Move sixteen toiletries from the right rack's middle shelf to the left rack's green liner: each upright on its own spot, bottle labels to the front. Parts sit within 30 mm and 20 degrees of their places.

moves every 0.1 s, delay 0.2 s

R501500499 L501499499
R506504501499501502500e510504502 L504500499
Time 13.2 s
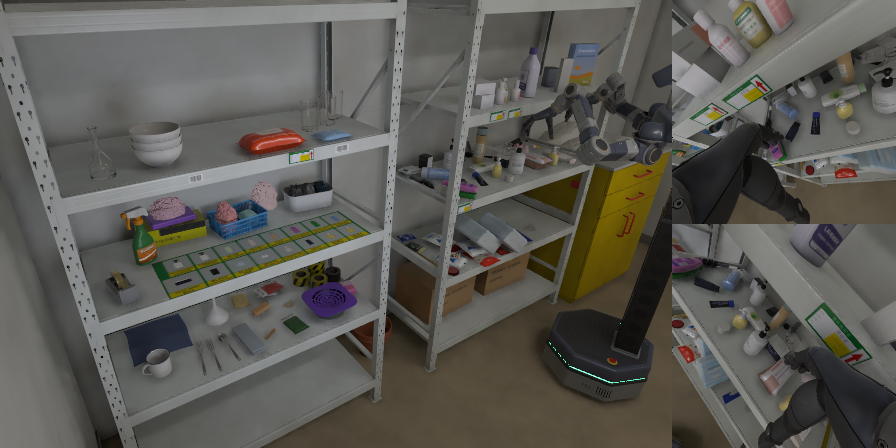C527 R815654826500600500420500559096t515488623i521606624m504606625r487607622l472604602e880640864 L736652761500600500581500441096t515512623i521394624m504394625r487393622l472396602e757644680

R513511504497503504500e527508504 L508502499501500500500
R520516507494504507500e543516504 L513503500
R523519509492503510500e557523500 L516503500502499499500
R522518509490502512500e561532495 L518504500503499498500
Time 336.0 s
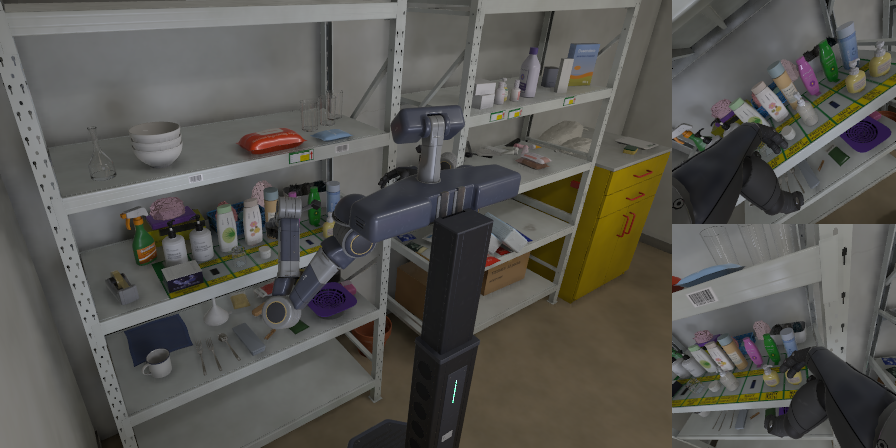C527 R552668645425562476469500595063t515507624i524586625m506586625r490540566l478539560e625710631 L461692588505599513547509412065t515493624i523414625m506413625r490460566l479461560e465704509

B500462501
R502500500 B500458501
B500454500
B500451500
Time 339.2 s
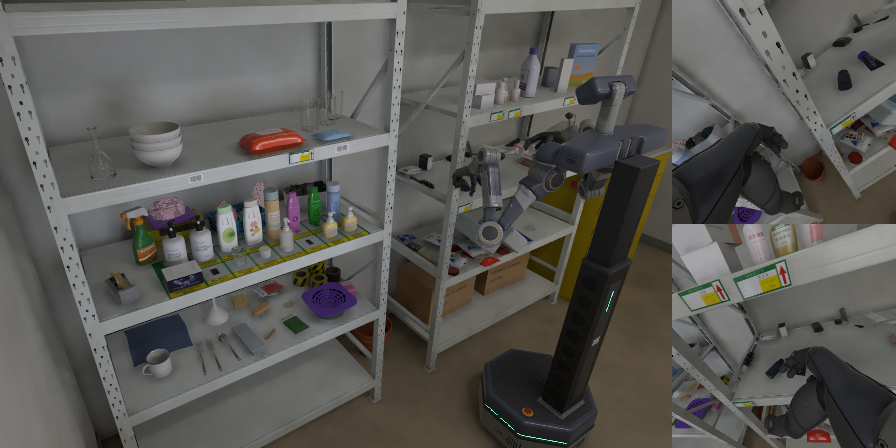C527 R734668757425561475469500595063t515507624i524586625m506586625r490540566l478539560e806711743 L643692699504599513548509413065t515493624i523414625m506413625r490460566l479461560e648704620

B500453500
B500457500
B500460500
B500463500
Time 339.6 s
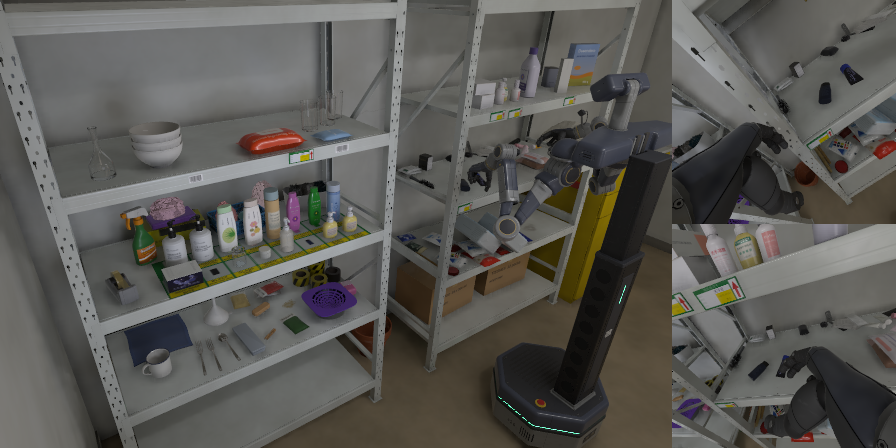C527 R753668769425561475469500595063t515507624i524586625m506586625r490540566l478539560e825711754 L662692711504599513548509413065t515493624i523414625m506413625r490460566l479461560e667704632

B500467500
B500471500
B500474501
B500478501
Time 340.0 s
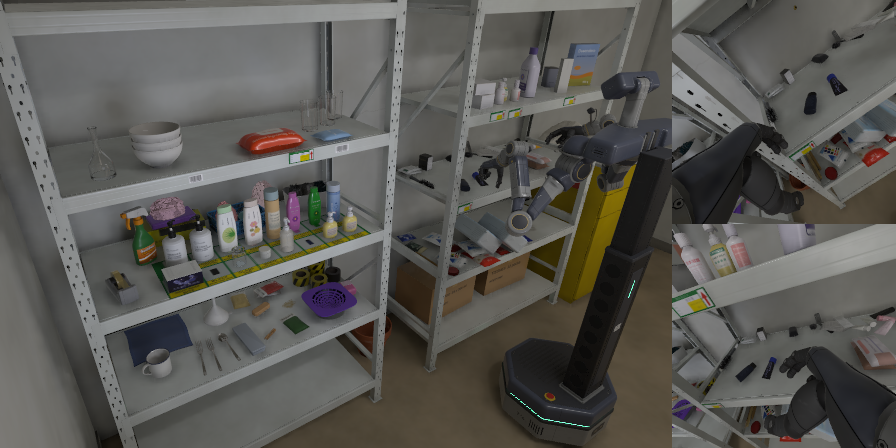C527 R767668778425561475469500595063t515507624i524586625m506586625r490540566l478539560e839711763 L676692720504599513548509413065t515493624i523414625m506413625r490460566l479461560e681704640

B500483500
B500487500
B500490500
B500494500
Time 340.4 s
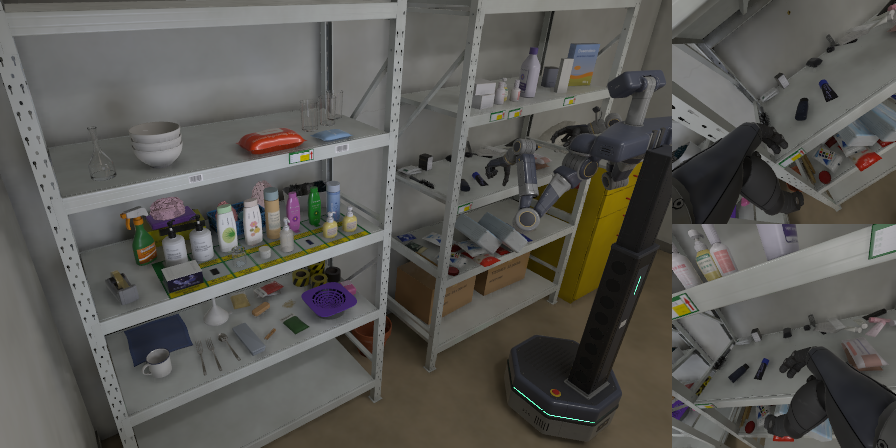C527 R776668783425561475469500595063t515507624i524586625m506586625r490540566l478539560e847711769 L685692725504599513548509413065t515493624i523414625m506413625r490460566l479461560e689704646

hold
hold
hold
hold
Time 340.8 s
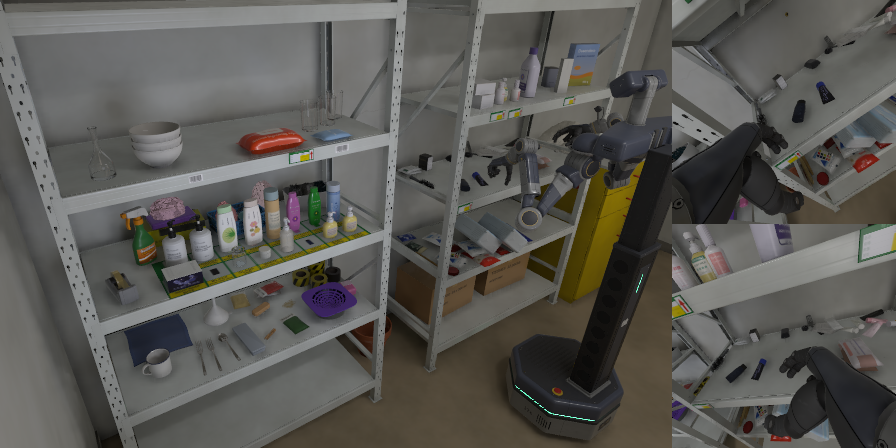C527 R778668785425561475469500595063t515507624i524586625m506586625r490540566l478539560e850711770 L687692726504599513548509413065t515493624i523414625m506413625r490460566l479461560e692704647

hold
hold
L499503510500497500500t500499500m501500500
L495506521499493500500
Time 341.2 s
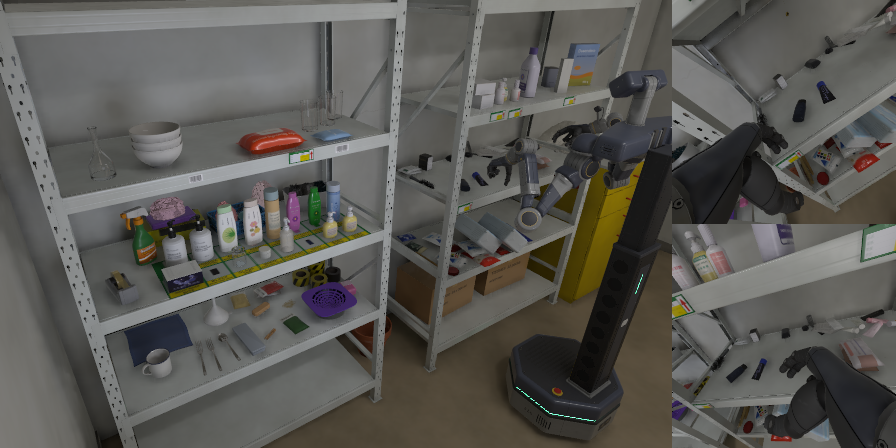C527 R777668784425562475469500595063t515507624i524586625m506586625r490540566l478539560e849711770 L687692726504599513548509413065t515493624i523414625m506413625r490460566l479461560e692704647

L492509529498489499500
L491510533497485498500
L491510533497483498500
L492510532497482499500
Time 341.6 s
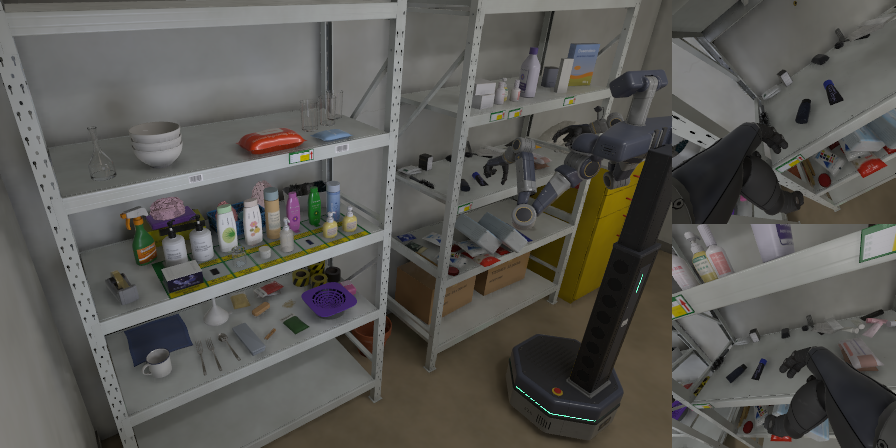C527 R777668784425562475469500595063t515507624i524586625m506586625r490540566l478539560e849711770 L685695734504599512557507418064t515493624i523414625m507413625r490460566l479461560e688702653

L490512532497482499500e489488533
L488514534497482500500e491488534
L486516538497482501500e495490538
L485516541498482501500e498490541
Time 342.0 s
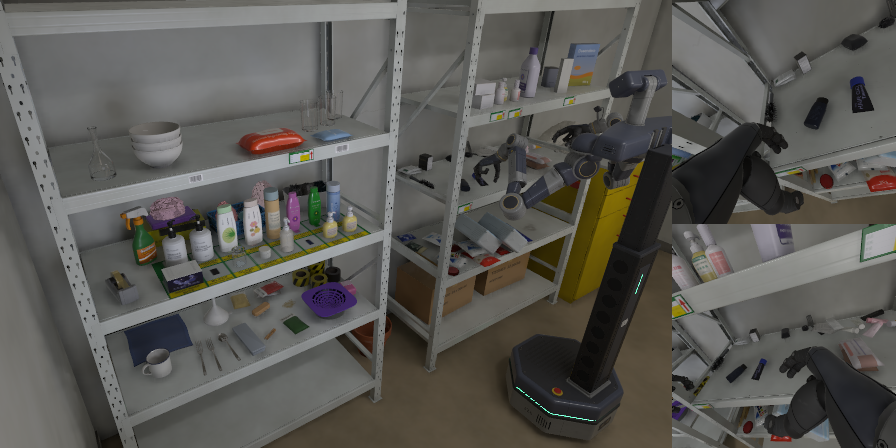C527 R777668785425562475469500595063t515507624i524586625m506586625r490540566l478539560e850710770 L680700749505600507577501436064t515493624i523414625m507413625r490460566l479461560e682698668

L486514543498482501500e501487544
L488510543498482501500e504484547
L492504543498482502500e508481549
L495499541498483502500e512478550
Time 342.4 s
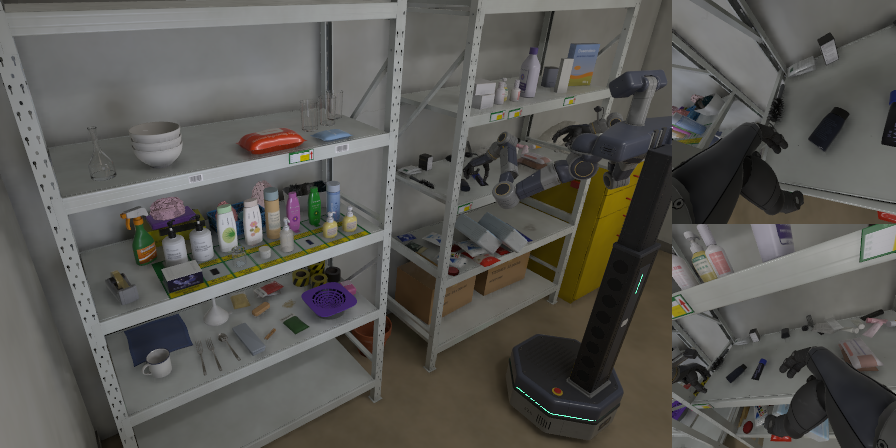C527 R777668785425562475469500595063t515507624i524586625m506586625r490540566l478539560e850710770 L673707768502600504592499460064t515493624i523414625m507413625r490460566l479461560e681692687

L498497534499484501500
L499498526499487500500
L498504519499492500500
L497509513500496500500
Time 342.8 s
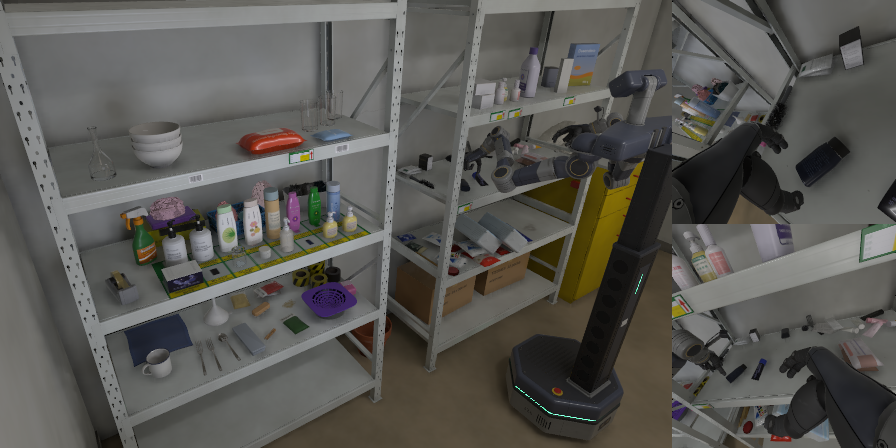C527 R777668785425561475469500595063t515507624i524586625m506586625r490540566l478539560e850710770 L671708786500600501599500485064t515493624i523414625m507413625r490460566l479461560e686683707

L497507505
L499502500
hold
hold
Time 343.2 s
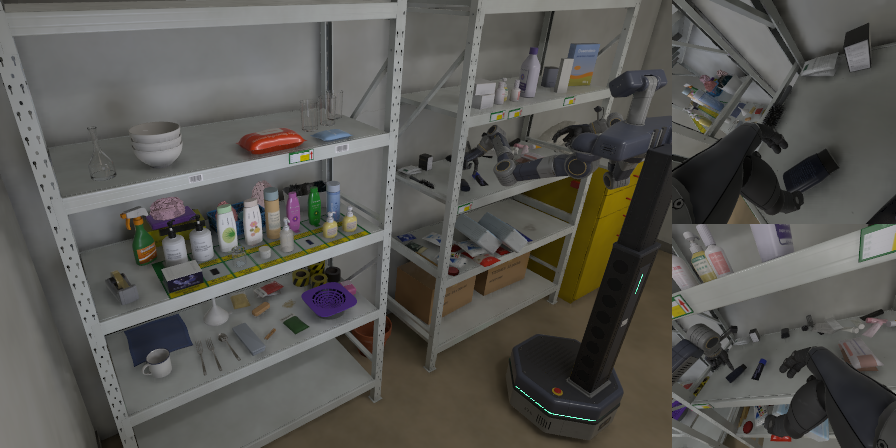C527 R778668785425561475469500595063t515507624i524586625m506586625r490540566l478539560e850711770 L670710792500600499600500493064t515493624i523414625m507413625r490460566l479461560e690681715

hold
hold
L500510499
L500520499
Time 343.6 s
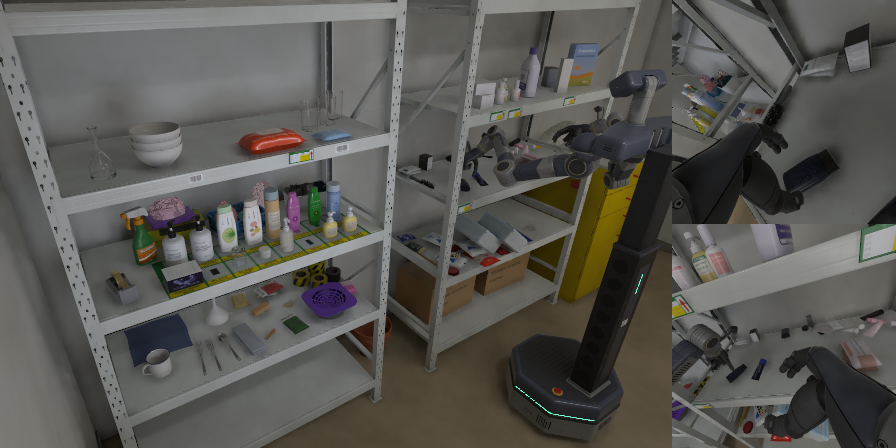C527 R778668785425561475469500595063t515507624i524586625m506586625r490540566l478539560e850711770 L670711792500600500600500493064t515493624i523414625m507413625r490460566l479461560e690681714

L500525499501500501500
L500525499
L500521499
L501517499e501504499
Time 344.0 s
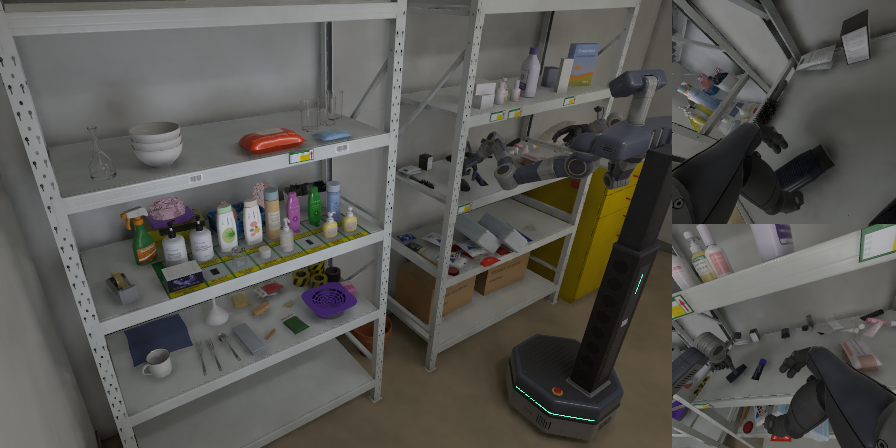C527 R777668785425561475469500595063t515507624i524586625m506586625r490540566l478539560e850711770 L670720792499600500600501493064t515493624i523414625m507413625r490460566l479461560e691685713

L501513499
L500509499
hold
L500501498
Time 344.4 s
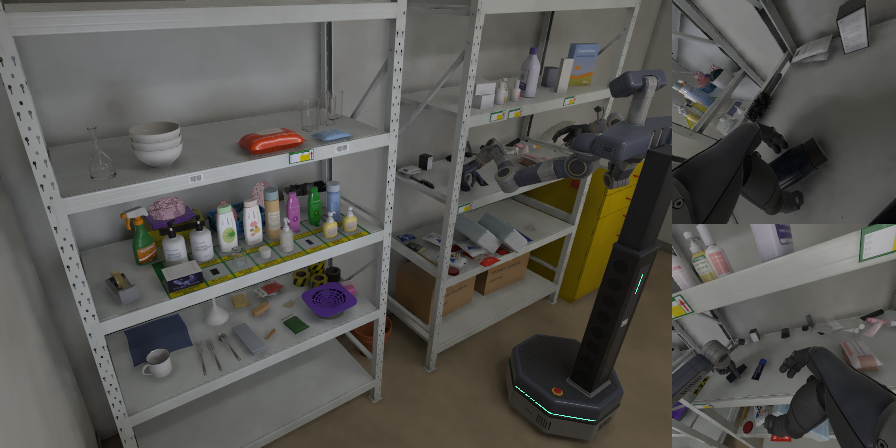C527 R778668785425561475469500595063t515507624i524586625m506586625r490540566l478539560e850711770 L669727793499600500600501493064t515493624i523414625m507413625r490460566l479461560e692688712

Lt500495500i501504500m500504500
Li501505500m500505500
Lt500495500i500505500m500505500
Lt500496500i500505500m500505500
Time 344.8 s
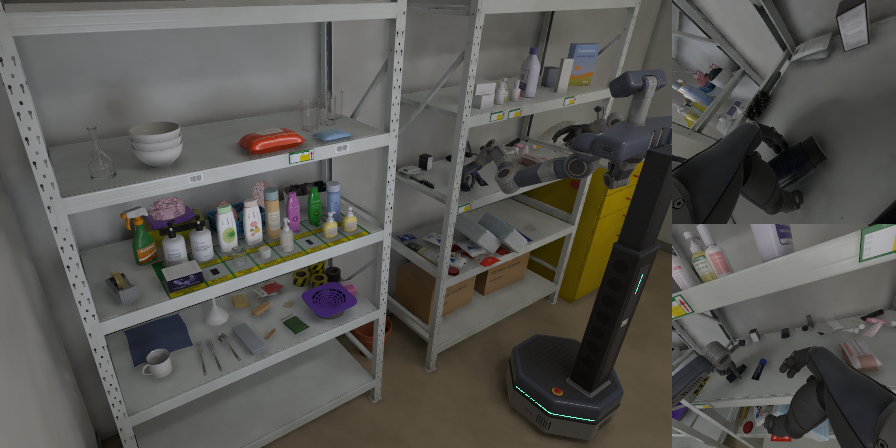C527 R778668785425561475469500595063t515507624i524586625m506586625r490540566l478539560e850710770 L669728792499600500600501493060t515490624i524416625m507415625r490460566l479461560e692688712

L501499499t500496500i500505500m500505500
Lt500496500i500505500m500505500
Lt500496500i500505500m500505500
L500499499t500496500i500505500m500505500
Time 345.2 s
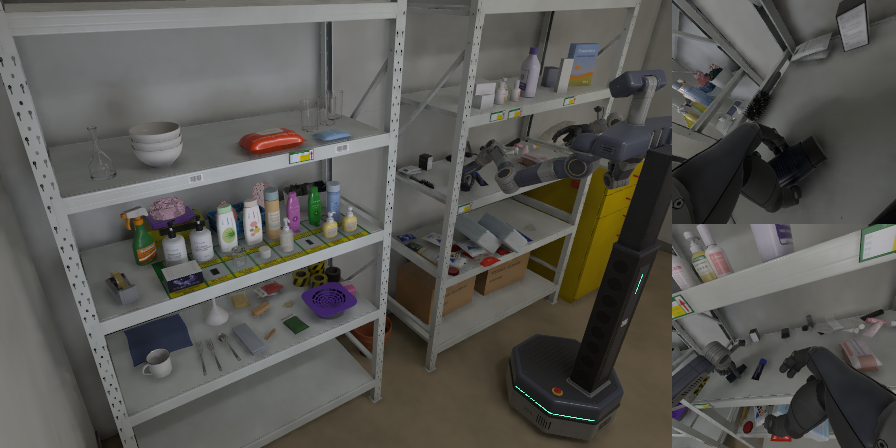C527 R777668785425561475469500595063t515507624i524586625m506586625r490540566l478539560e850711770 L670728792499600500600501493048t515485624i524422625m507422625r490460566l479461560e692688712

Lt499500500i500501500m499500500
Lt501485498i499506499m499506499r500500499l500500499
Lt502470493i498513497m499512496r500500497l500500497
Lt504460487i498519495m500518493
Lt503463487m500518493r500500497l501500497
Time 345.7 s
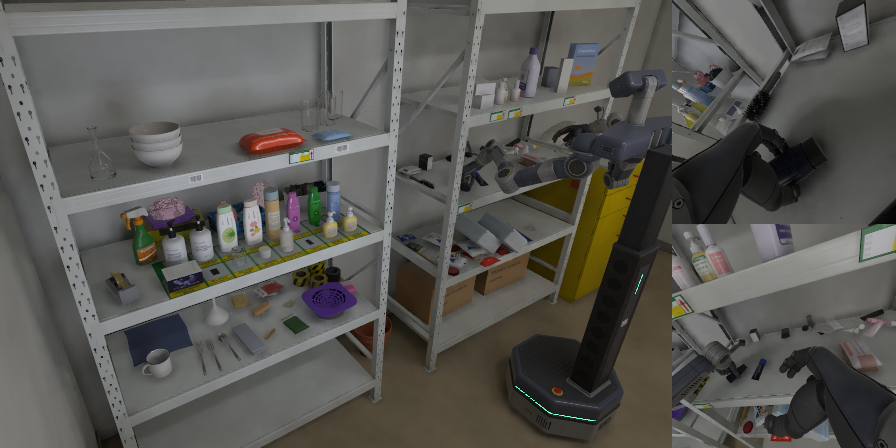C527 R777668785425561475469500595063t515507624i524586625m506586625r490540566l478539560e850711770 L670728793499600500600501493042t515483624i524425625m506425625r490460566l479461559e692688712

Lt504462486i498522494m500520493r500500497l501499497
hold
Lt503462487r500500497l500500498
Lr500500497l500500498
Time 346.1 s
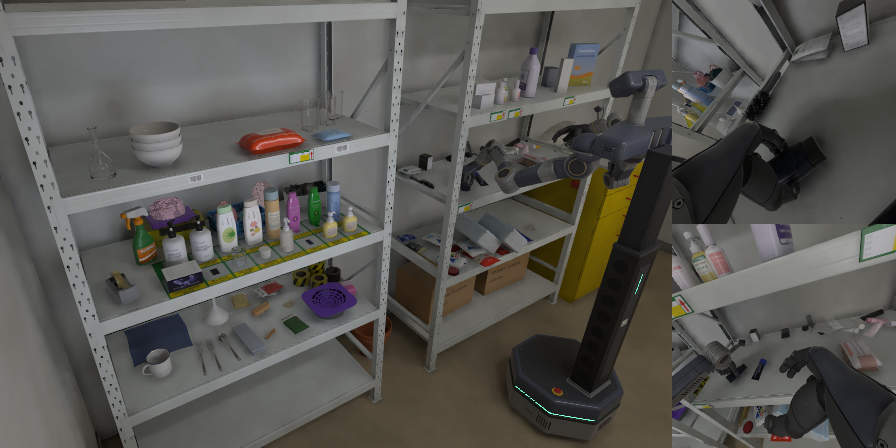C527 R777668785425561475469500595063t515507624i524586625m506586625r490540566l478539560e850711770 L669728793499600500600501493040t515481624i524426625m507426625r490460562l479461555e692688712

Rt500504500i500496500m500496500 L500498499
R499502499501496501500t500505500i500495500m500495500 L501492499r499499497l500499498
R497505499502493503500t500505500i500495500m500495500 L501486498500501499500
R497506499503491505500t499505500i500495500m500495500 L503483497501502498500
R497506499505489507500t499504500i500495500m500495500 L506482496502503497500
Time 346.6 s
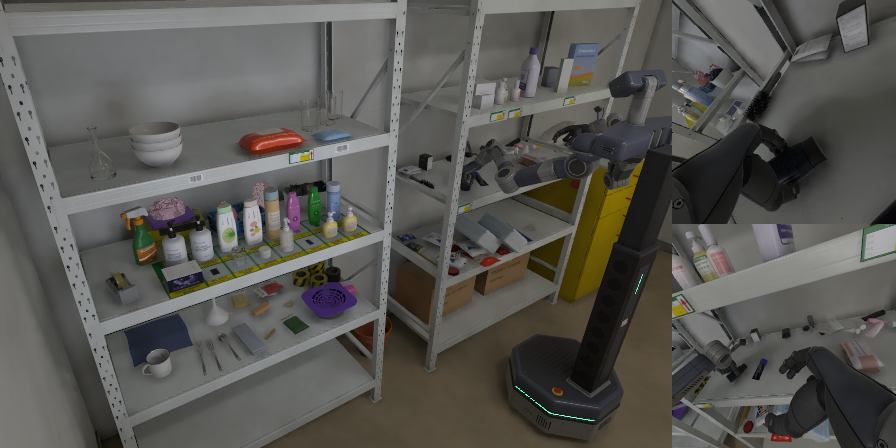C527 R777668785425561474466499594058t516510624i524583625m506583626r490540566l478539560e849711769 L670727793499600500600501493040t515481624i524426625m507426625r490460558l479460553e692688712

R497505499506488508500t500504500 L512482494504506494500t504462486r500498499l500499499
R497504499506488508500t500505500i499497500m500497499 L518483492506509492500
R498504499506489507500t501521496i499490498m500490497r500500498l500500498 L527484489508510490500
R498504499507489507500t500505500i500497500m500497500r500501500l500500499 L534484487509511489500e496513481
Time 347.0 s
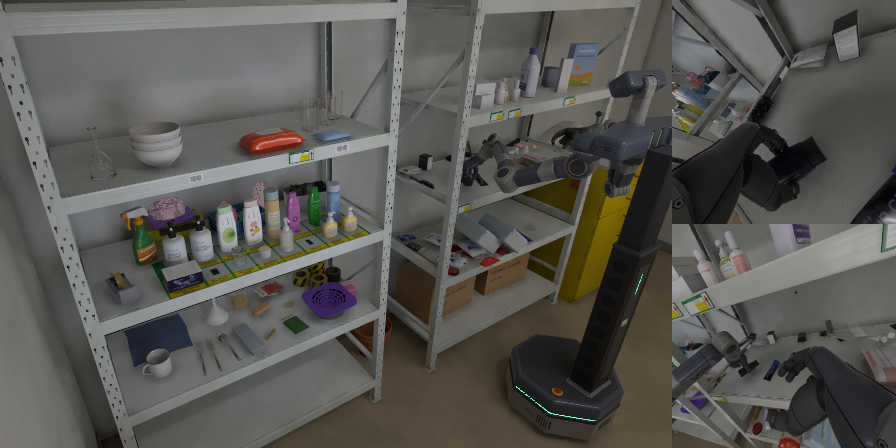C527 R776671785425556466452489587047t515515624i524577625m506577626r490540566l478539560e847718759 L673719792505600504599496487040t515481624i524426625m507426625r490459557l478459552e690687710

R497503499507488508500t500496500i500503500m500503501r500500501 L538484486510511489500e498514482
R497502498507487507500l501500501 L540485485509511490500
R497501498507487506500 L542486485509511490500
R496501499506487505500m500501500 L543487486509512489500
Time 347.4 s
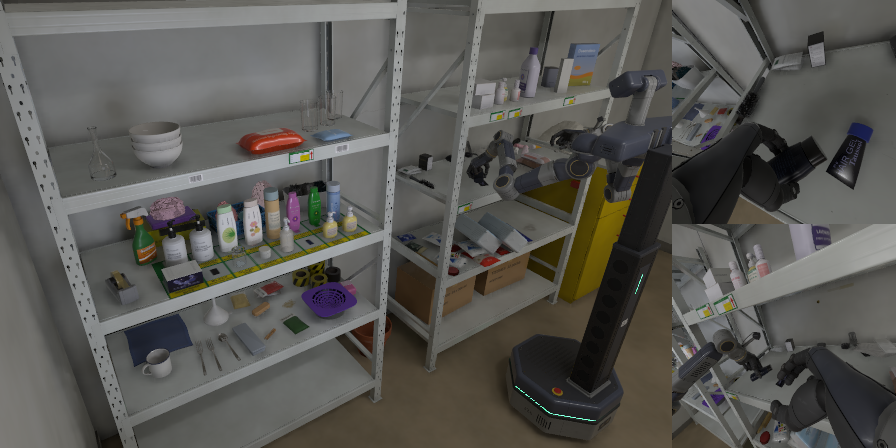C527 R774672784426551457439474575034t515524624i524573625m506573625r490540565l478539559e845722753 L687712787522596515594483470040t515481624i524426625m507426625r490457556l478459551e688693701

R496502499505487504500 L543488485509512489500
R496501498504486503500 L544488485509512489500e509515488
R496501498503485503500 L544488485508512489500e509513490
R497501499503485503500 L543489486508512490500e511514492
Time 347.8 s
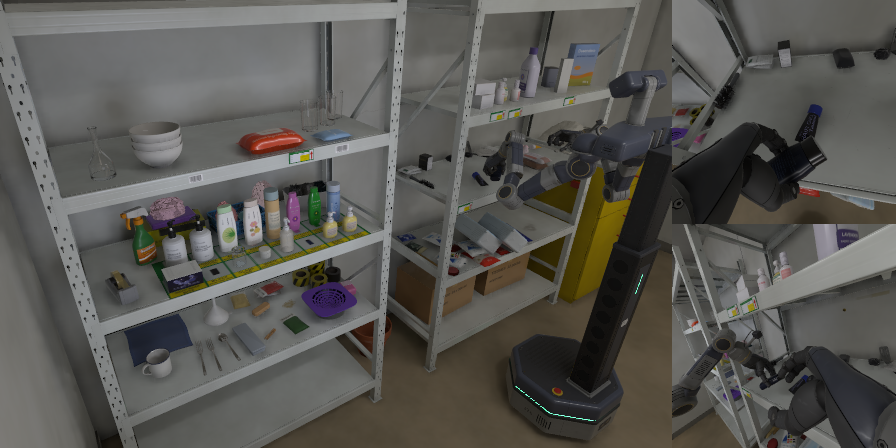C527 R773673784431550448428463559044t515518624i523577625m506576625r490540566l479539560e844721755 L707706781540589523584475451040t515481624i524426625m507426625r490457556l478459551e692702695

R497501500503485502500 L541490487507513490500e511513493
R497500500502485502500 L539490488506513489500e511511495
R496501500502485502500 L535489489505513488500e510510496
R496501500501485502500 L532490490505513488500e509509497
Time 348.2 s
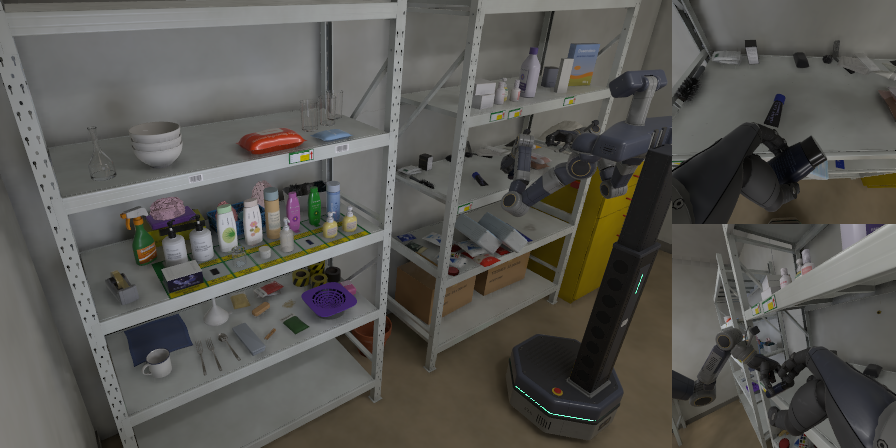C527 R771674784443551435418457539044t515518624i523577625m506576625r490540566l479539560e843718761 L726701775557578524568470433040t515481624i524426625m507426625r490457556l478459551e696708691

R497501499501485502500 L530490491505513489500
R497501499502485502500 L531489490505513489500
R496501499502486503500 L533488489505512489500
R496501499502487503500 L534488489504510490500
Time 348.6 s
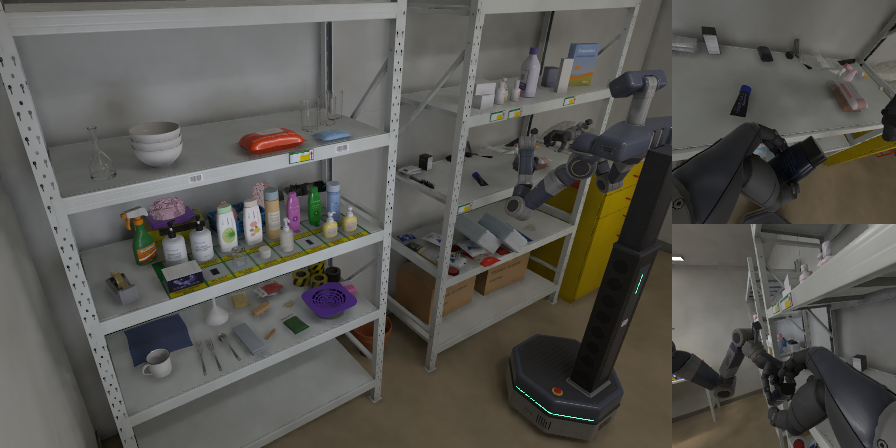C527 R770675784458550424413454518044t515518624i523577625m506576625r490540566l479539560e840714769 L742696771574565516548466419040t515481624i524426625m507426625r490457556l478459551e701712689

R496502499502489503500 L530489491504508493500
R496502498502491503500 L524492493503505495500
R498501498501495502500 L513495495
L504498497
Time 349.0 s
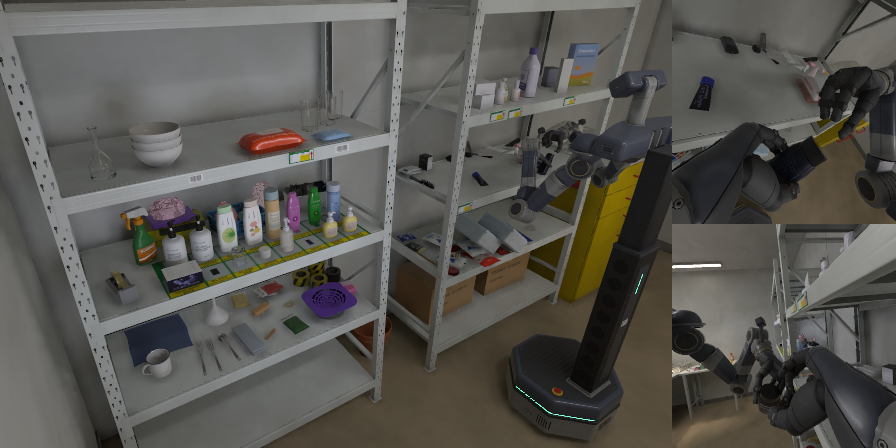C527 R769675784472551419414450498044t515518624i523577625m506576625r490540566l479539560e836709775 L756691766584553507529466411040t515481624i524426625m507426625r490457556l478459551e705715690

hold
L500500499500501500500
R500499499
hold
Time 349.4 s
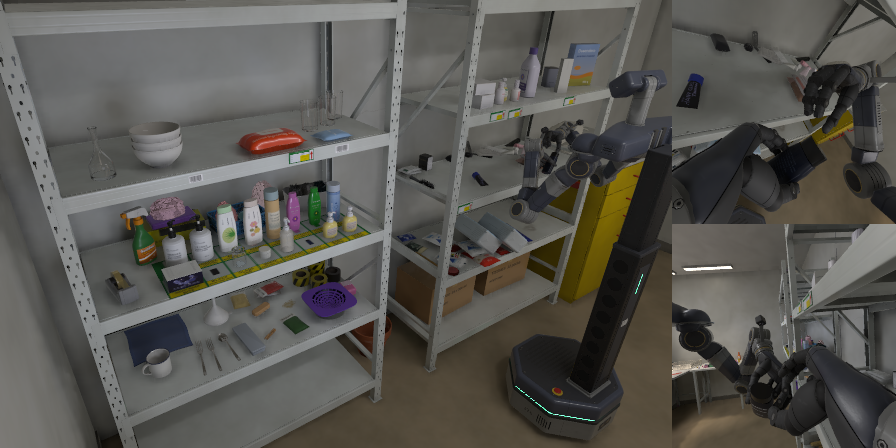C527 R768676783475551418415448494044t515518624i523577625m506576625r490540566l479539560e835709775 L760690765586551507527466410040t515481624i524426625m507426625r490457556l478459551e706716690

hold
hold
L500499498
R500499497 L499499498t505462487
hold
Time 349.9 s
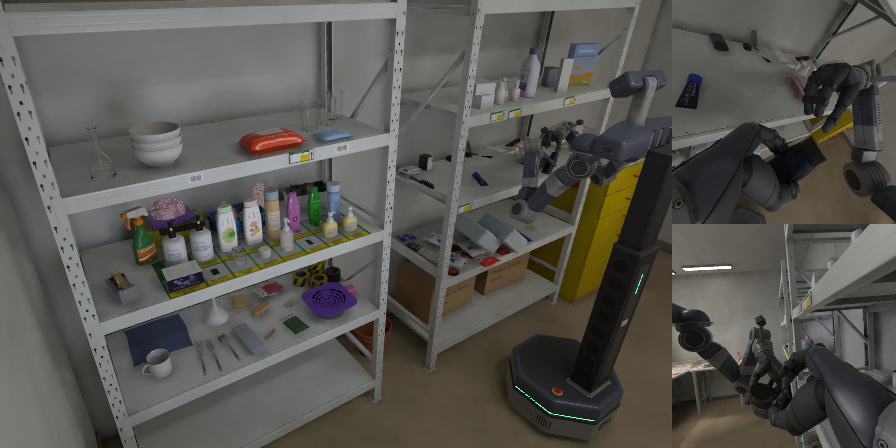C527 R768676784474551418415448494044t515518624i523577625m506576625r490540566l479539560e835709776 L760690765586551506526466410040t515481624i524426625m507426625r490457556l478459551e706716690

hold
hold
R497505490
R494511482
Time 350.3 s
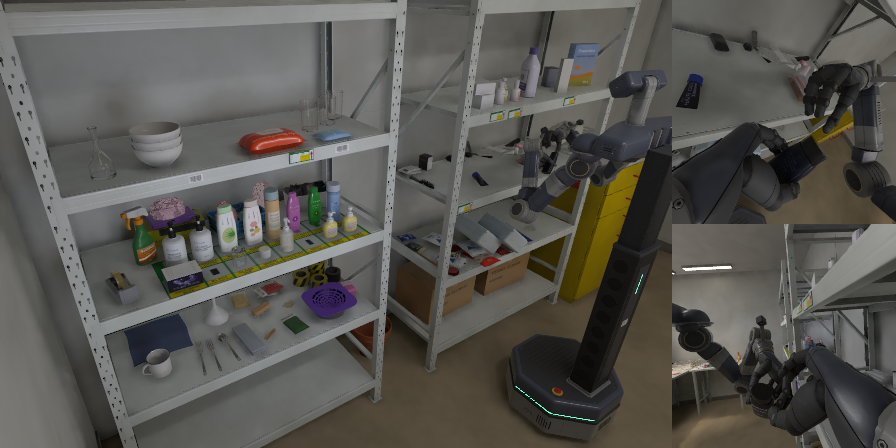C527 R768676783474551418415448494044t515518624i523577625m506576625r490540566l479539560e835709775 L760690765586551506526466410040t516481624i523426625m507426625r490457556l478459551e706716690

R494513478e502511487
R494512477
R495511480
R496509484
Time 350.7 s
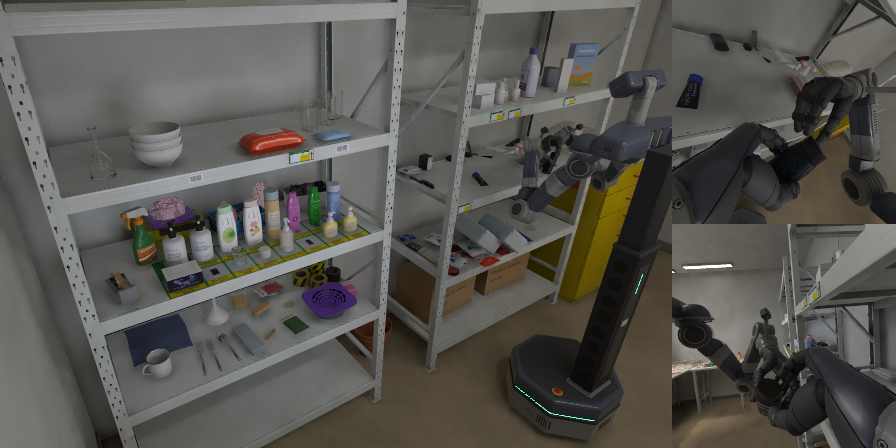C527 R766680776475551418415448494044t515518624i523577625m506576625r490540566l479539560e836713771 L760690765586551506526466410040t516481624i523426625m507426625r490457556l478459551e706716690

R497507488
R498505491
R499502494
hold
